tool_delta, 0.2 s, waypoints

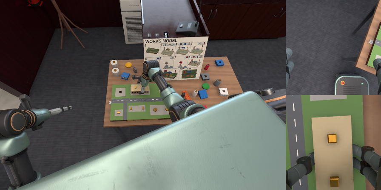R -18 772 453, -27 96 -1, -4 0 100, 49, tips 0 -33 145, 12 33 147, -12 33 147. L -387 525 182, -17 89 42, 92 0 38, 126, tips 0 75 145, 12 -74 147, -12 -74 147. Base. Camera 830, 0 89 46, 100 0 0

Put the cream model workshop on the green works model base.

R497501510500500500485t500513497i500489498m500489498 L500501500500500500500 B500501500
